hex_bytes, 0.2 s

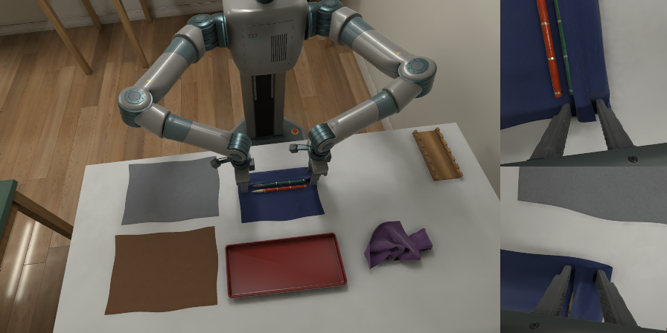R -82 1059 553, 0 100 3, -9 -3 100, 44. L 178 1059 578, 0 100 3, -9 -3 100, 44. Base. Camera 1934, -5 86 51, 100 6 0

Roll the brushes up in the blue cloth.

7FA7F67FF800800800A7F8017FA7FE800800800A81800800800
